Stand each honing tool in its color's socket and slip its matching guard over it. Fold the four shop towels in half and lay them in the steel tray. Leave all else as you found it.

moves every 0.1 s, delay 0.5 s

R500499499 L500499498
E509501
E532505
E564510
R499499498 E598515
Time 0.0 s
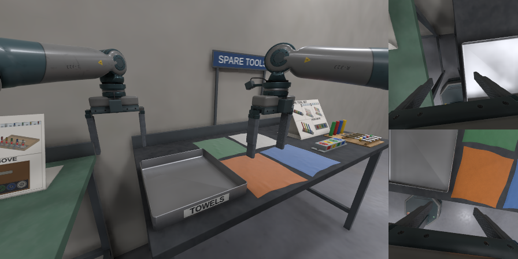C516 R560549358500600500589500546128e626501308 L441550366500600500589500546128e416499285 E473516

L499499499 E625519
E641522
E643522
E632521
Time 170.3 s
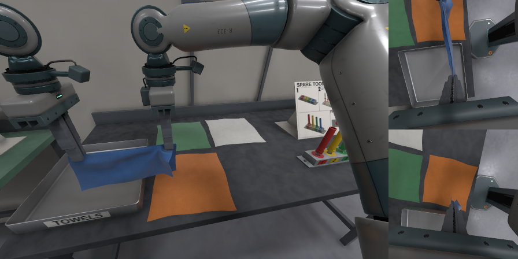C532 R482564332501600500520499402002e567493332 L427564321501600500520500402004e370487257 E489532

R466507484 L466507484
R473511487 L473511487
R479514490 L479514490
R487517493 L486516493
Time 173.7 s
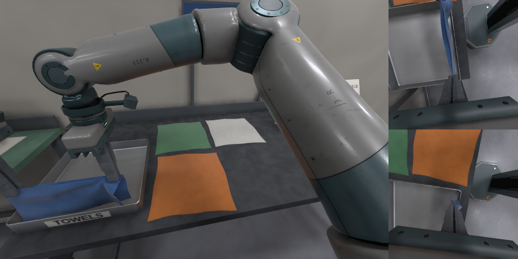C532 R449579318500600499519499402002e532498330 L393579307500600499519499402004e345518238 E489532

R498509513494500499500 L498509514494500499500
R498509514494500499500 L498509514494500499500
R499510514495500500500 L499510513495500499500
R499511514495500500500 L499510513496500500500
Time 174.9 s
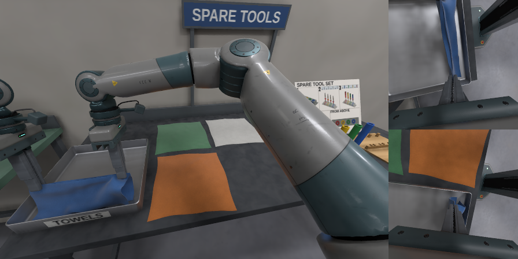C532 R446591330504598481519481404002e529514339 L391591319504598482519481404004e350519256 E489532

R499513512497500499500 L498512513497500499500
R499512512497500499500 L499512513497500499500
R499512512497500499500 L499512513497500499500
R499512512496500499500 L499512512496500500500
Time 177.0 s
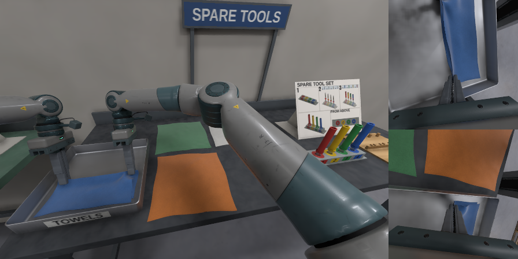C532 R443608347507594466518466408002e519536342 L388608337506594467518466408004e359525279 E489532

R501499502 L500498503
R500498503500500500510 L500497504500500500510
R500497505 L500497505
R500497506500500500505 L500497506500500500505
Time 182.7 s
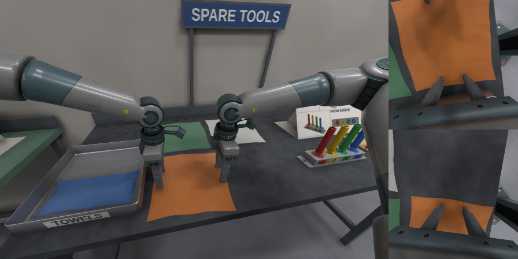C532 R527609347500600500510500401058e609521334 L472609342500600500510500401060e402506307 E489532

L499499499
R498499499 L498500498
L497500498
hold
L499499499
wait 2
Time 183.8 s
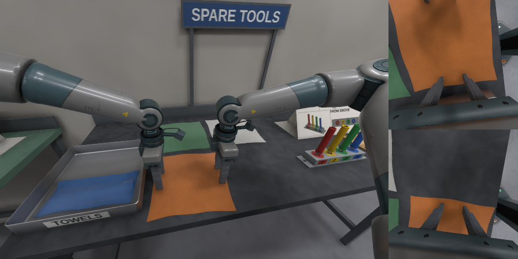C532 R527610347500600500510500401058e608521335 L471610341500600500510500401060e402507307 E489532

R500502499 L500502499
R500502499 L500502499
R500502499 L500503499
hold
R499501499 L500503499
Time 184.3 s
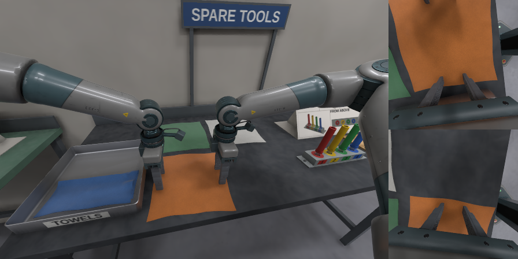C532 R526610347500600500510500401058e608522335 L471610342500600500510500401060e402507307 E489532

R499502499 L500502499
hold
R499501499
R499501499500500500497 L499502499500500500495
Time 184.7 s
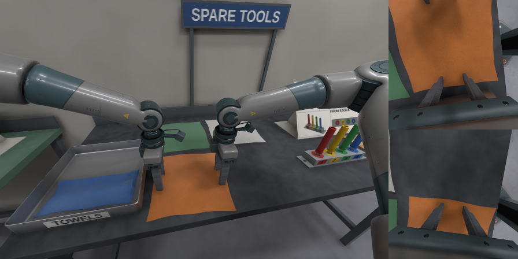C532 R527611347500600500510500401058e608522335 L471611342500600500510500401060e402507307 E489532

hold
L499501499
hold
R500500499500500500494 L499501499500500499495
hold
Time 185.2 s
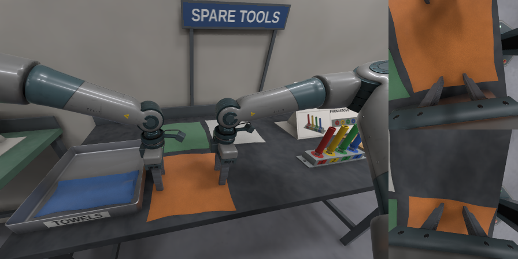C532 R526611347500600500510500401056e608522335 L471611342500600500510500401057e402507308 E489532

R500501499 L499502499500500500497
hold
R500501499500500500495 L499501499500500500497
hold
L499501499500500500497
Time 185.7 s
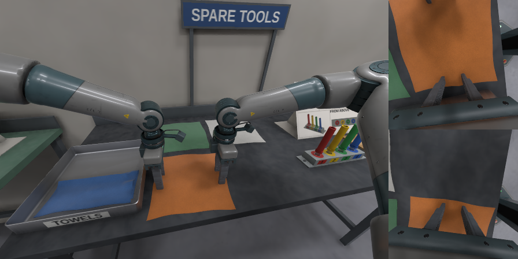C532 R526611347500600500510500401050e607522335 L471611342500600500510500401051e402507308 E489532

hold
R500501499500500500494 L499502499500500500496
hold
hold
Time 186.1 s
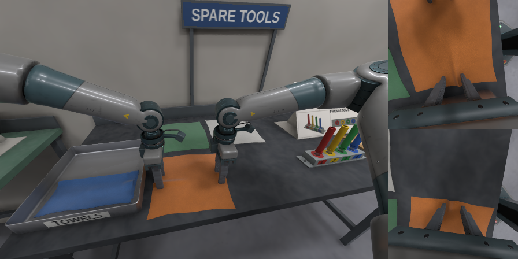C532 R526611347500600500510500401046e608522335 L471611342500600500510500401046e402507308 E489532

L499501499
R500501499500500500495 L499501499500500500495
hold
R500501499500500500497
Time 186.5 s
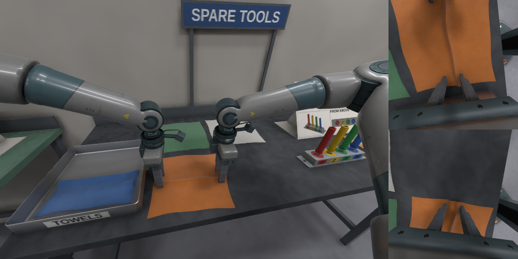C532 R527611347500600500510500401040e608522335 L471611342500600500510500401040e402507308 E489532

L499502499
R500501499500500500497 L499502499500500500494
hold
R500501499500500500497 L499501499
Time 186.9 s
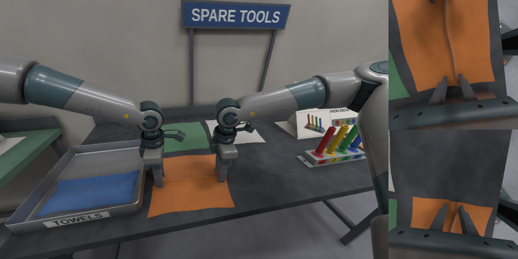C532 R527611347500600500510500401036e608522335 L471611342500600500511500401036e402507307 E489532

hold
R500501499500500500496 L499502499499500500495
hold
hold
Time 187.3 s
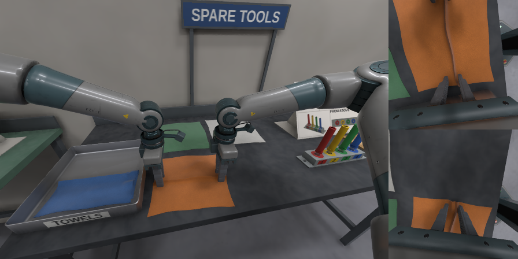C532 R527611347500600500510500401031e608522335 L471611342500600500511500401030e402507307 E489532

L499501498500500500497
R500501500500500500495 L499501498500500500494
hold
L499502498
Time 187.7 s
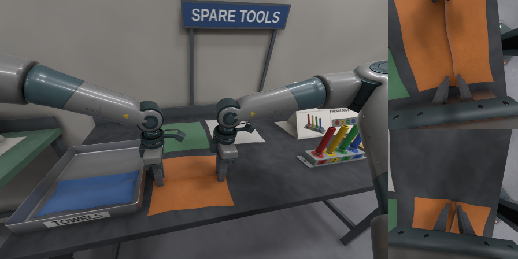C532 R527611347500600500511500401025e608522335 L471611342500600500511500401026e402507307 E489532

hold
R500501499500500500494 L499502498500500500495
hold
L499502498
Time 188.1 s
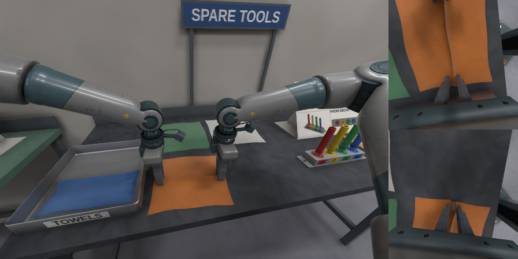C532 R527611347500600500511500401020e608522335 L471611342500600500511500401020e402507307 E489532

hold
R501501499500500500495 L499502498499500500493
hold
L499502498
hold
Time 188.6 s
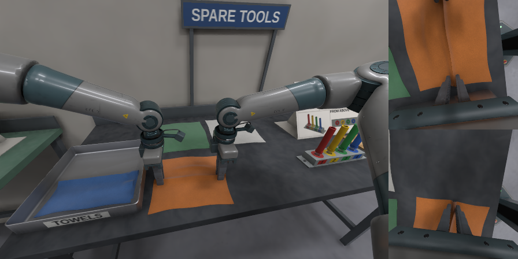C532 R527611347500600500511500401015e608523335 L471611342500600501511501401017e402507307 E489532

R501501499500501499494 L499502498499501501495
R501502499500501499494 L499502498499501501495
hold
R501501499 L499502498500500500500
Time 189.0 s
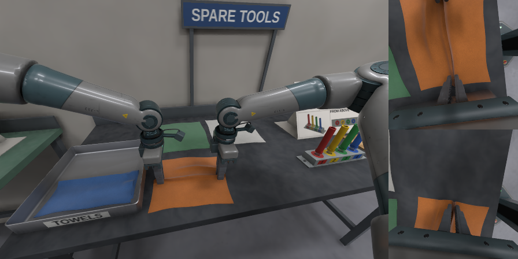C532 R527611347500600500511500401011e608523335 L471611342501600501511500401010e402507307 E489532

hold
hold
hold
hold
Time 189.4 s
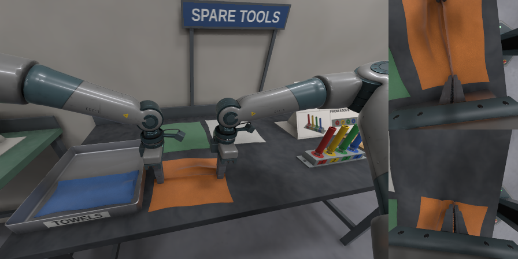C532 R527611347500600500510500400004e608523335 L471611342500600500510500401004e402507307 E489532

L499501498
hold
L499502498
hold
hold
R501502499
hold
R501501499
hold
hold
hold
L499501498
hold
L499502498
hold
hold
hold
R501502499
hold
R501501499
hold
hold
hold
L499501498
hold
L499502498
hold
hold
R501502499
hold
R501501499
hold
hold
hold
hold
hold
L499501498
hold
R501502499 L499502498
hold
R501501499
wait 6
L499501498
R501500499 L499500498
R501499499 L499499498
R501497499 L499498498
R501496499 L499497498
R501494499 L499494499
R500491499 L499492499
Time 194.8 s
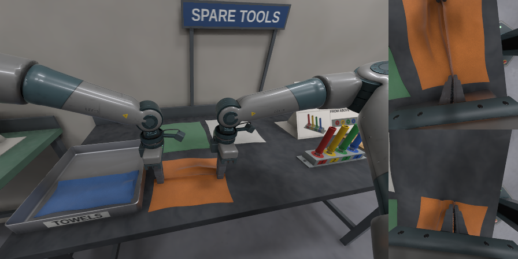C532 R527611347500600500510500400004e608523335 L471611342500600500511500401004e402507307 E489532

R500487499 L499487499
R500483499 L499483499
R500478499 L499478499
R500473499 L499474499
R500470499 L499471499
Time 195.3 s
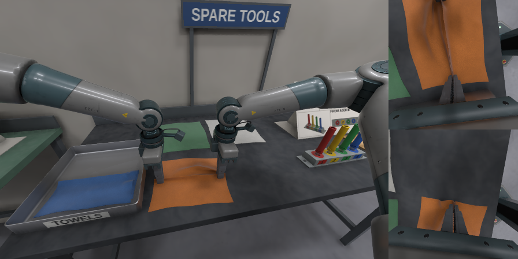C532 R527610347500600500510500400004e608522335 L471610341500600500510500401004e402507307 E489532

R500469499e500485493 L499469499
R500468499e500485493 L499468499
R500468499e499485493 L498468499
R500468499e498486494 L499468499
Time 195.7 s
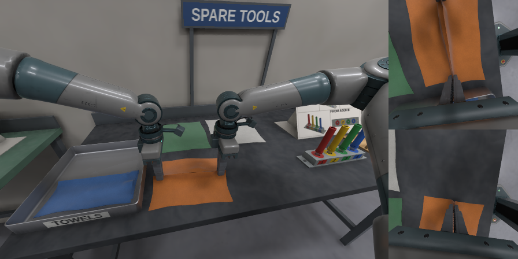C532 R527604347500600500510500400004e609519333 L471604342501600500511500401004e401504304 E489532

R500468499e499487494 L499468499
R500468499e499487494 L499468498
R500468499e498487494 L499468499
R500468499e498487494 L499468498
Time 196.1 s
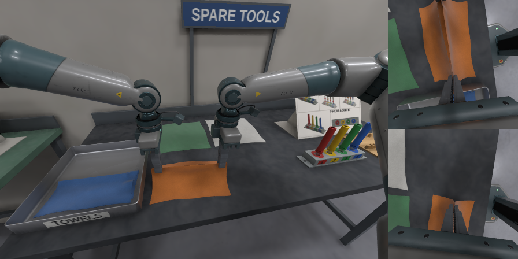C532 R527596347500600500510500400004e609515331 L471596342500600500510500401004e401500302 E489532

R500468499e497488494 L499469499
R500469499e497488494 L499469499
R500470499e497489495 L499470499
R500473499e497490496 L499473499
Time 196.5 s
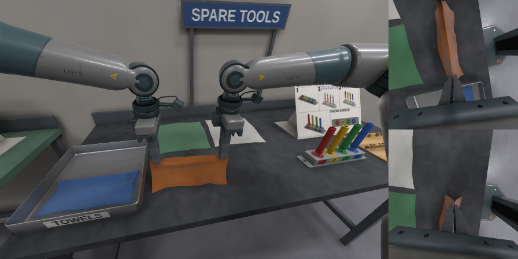C532 R527585347500600500510500400004e609511329 L471585342501600500510500401004e400496299 E489532

R500477499e497492497 L499477499
R500483499e497494498 L499484499
R500489499e498496499 L499489499
R500493499 L499494499
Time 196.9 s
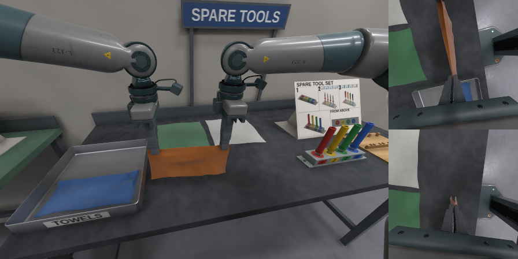C532 R527575347500600500510500400004e609506326 L471575342501600500510500401004e400492296 E489532

hold
hold
hold
hold
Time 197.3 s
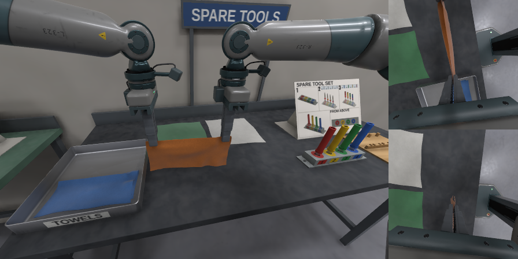C532 R527567347500600500510500400004e608503325 L471567342501600500510500401004e401490294 E489532

hold
hold
hold
hold
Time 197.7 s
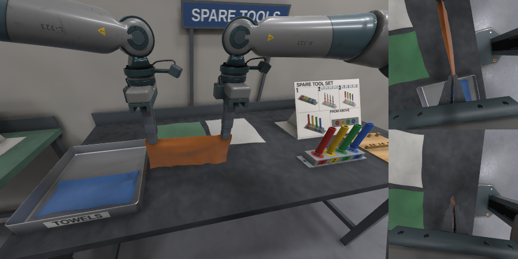C532 R527566347500600500510500400004e608503324 L471566342501600500510500401004e401489293 E489532

hold
hold
hold
hold
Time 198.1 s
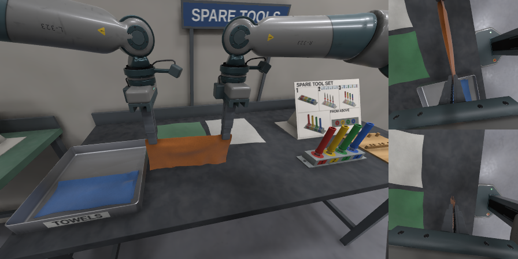C532 R527566347500600500510500400004e608502324 L471566342501600500510500401004e401489293 E489532

hold
hold
hold
hold
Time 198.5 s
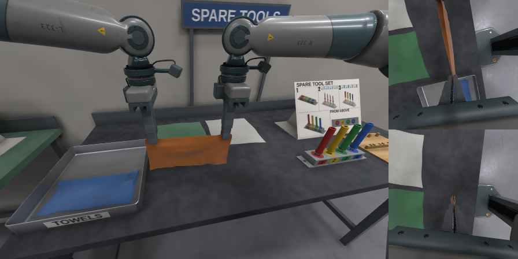C532 R527566347500600500510500400004e608502324 L471566342501600500510500401004e401489293 E489532

hold
hold
hold
hold
hold
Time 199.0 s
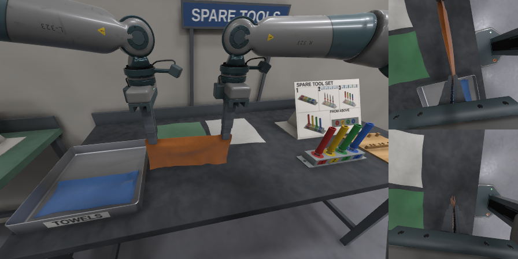C532 R527566347500600500510500400004e608502324 L471566342501600500510500401004e401489293 E489532

R496500498500499500500 L495499497
R491500496 L491499495
R483500492 L482499491
R474499489 L474500488500499500500
R464499485500499500500 L464499483
R456499482e461486509 L456499480500498500500
R450499480500498500500 L451499477
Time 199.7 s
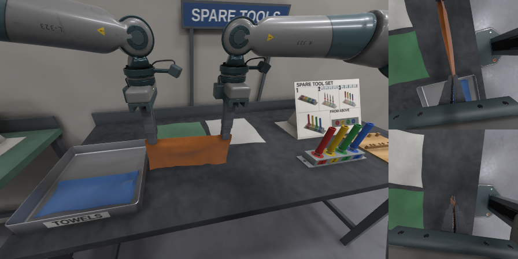C532 R526566347500600500510500401004e608502324 L470566341500600500510500401004e401489293 E489532

R448499479 L448499476500498501500
R447499479 L448498475
R448499479500499500500 L448498475
R448499479500498500500e448489504 L448499476499499501500
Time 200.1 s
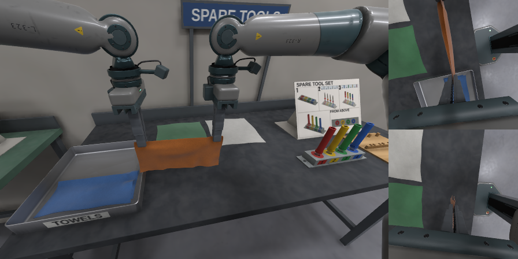C532 R517566344500600499511499401004e602501326 L462566338501600500511500401004e394489289 E489532

R448499478 L448499476499498501500
R448499478500498500500 L449499476e464515463
R448499478 L449499475500498501500e466517462
R448499479500498501500 L449498476e467518461
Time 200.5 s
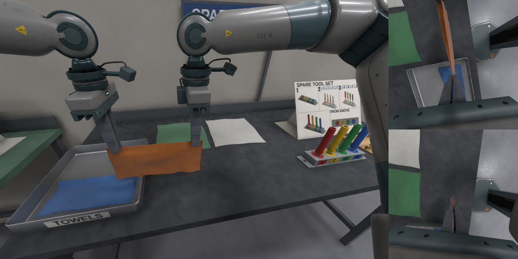C532 R501565338500600499513499401004e587496329 L445566330501600501513500401004e380492279 E489532

R448499479 L449498476500498501500e468521462
R448499479 L449498476e470523462
R449500479500498500500 L450499476499498501500e472525463
R451501480 L452500477e476525465
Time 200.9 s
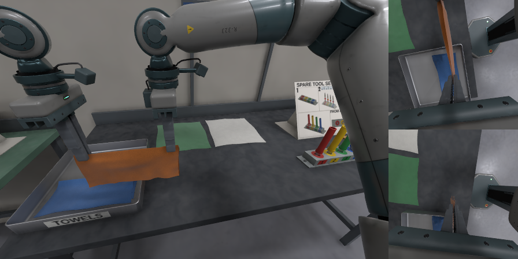C532 R484565331501600499515499401004e570492330 L428565323501600500515500401004e367496267 E489532

R455502481 L456501479
R463506484501499501500 L463505482499499501500
R471509487 L472508486
R482514491 L482513490500499501500
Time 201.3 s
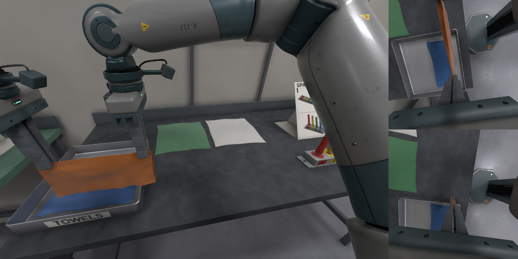C532 R466565324500600499516499401004e553490329 L411565315501600501517500401004e356503253 E489531

R490518495 L490516494
R496521498 L496519497
R499522499 L499521499
R501522499499499500500 L500522499499500500500
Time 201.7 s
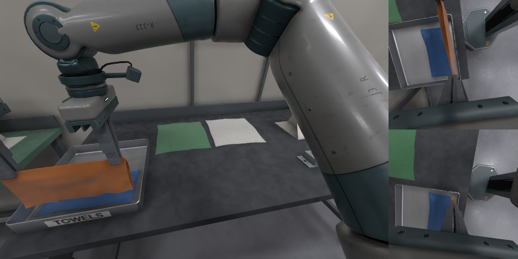C532 R452566319501600500518499402004e538490326 L397566309501600500518500402004e349512242 E489532

R501522500e495511507 L500521500
R501520502497500499500e495512508 L500519502498500500500
R501518504497500499500 L500518504497500500500
R500516507495500499500 L500515507495500500500
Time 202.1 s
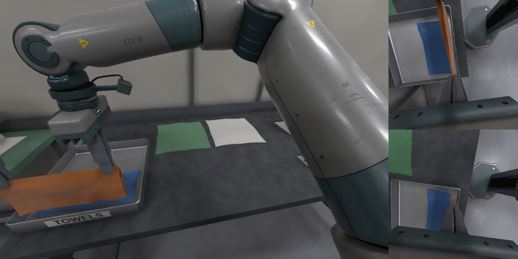C532 R448571317500600500518500402004e532492326 L393572307501600500519500402004e346517238 E489532

R500514510495500499500 L500513509494500499500
R499512512494500499500 L499511512494500499500
R499510513494500499500 L498510513494500499500e507495520
R499509514494500499500 L498509514494500499500
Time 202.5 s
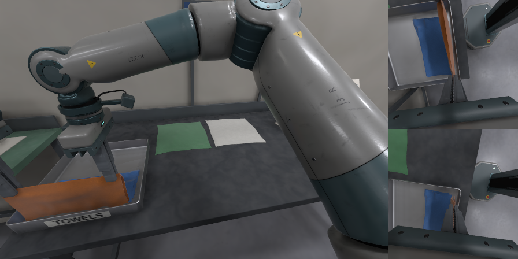C532 R448579318501600498519498402004e531496328 L393579307501600498519498402004e344520239 E489532

R499510514494500499500 L498509514494500499500
R499510514494500499500 L498510514495500499500
R499511514495500499500 L498511514495500500500
R498512514495500499500 L498512513496500500500
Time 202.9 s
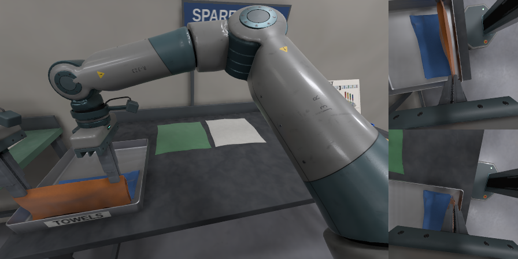C532 R447584321502600492519491402004e530501332 L392584311502600492519491402004e345520244 E489532

R499512513496500499500 L498512513496500500500
R499513513496500499500 L498512513496500499500
R499513513496500499500 L498512514496500499500
R499513513496500499500 L498512513496500500500
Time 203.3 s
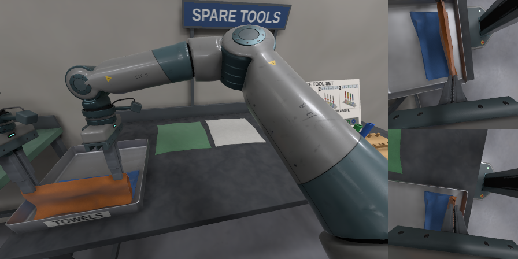C532 R446587326503599484518484403004e529508335 L391587316504599485519484403004e348519251 E489532

R499512513496500499500 L499512513496500500500
R499512513496500499500 L499512513496500500500
R499512514496500499500 L498512513496500499500
R499512514496500499500 L498512513496500499500
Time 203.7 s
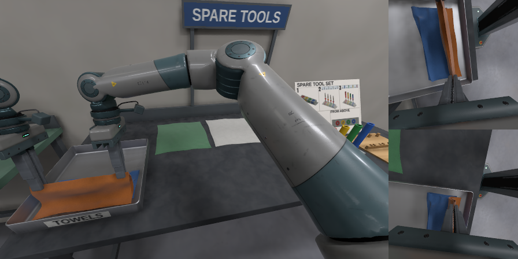C532 R445591331504598479518479404004e527514338 L390592320505598479518479404004e350519257 E489532

R499512514496500500500 L498512513496500500500
R499512513496500500500 L498511513496500500500
R499511513497500500500 L498511513497500500500
R499510512498500499500 L498510513497500500500
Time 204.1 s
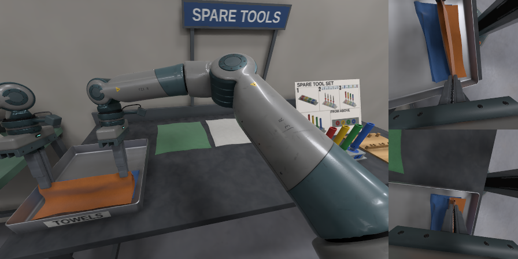C532 R444596335505596474518474405004e525520340 L390596325505597474518474405004e352520264 E489532

R499510512498500499500 L498509512
R499508510 L499508510498500500500
R500507509 L499506509
R500504506499500500500 L500504506
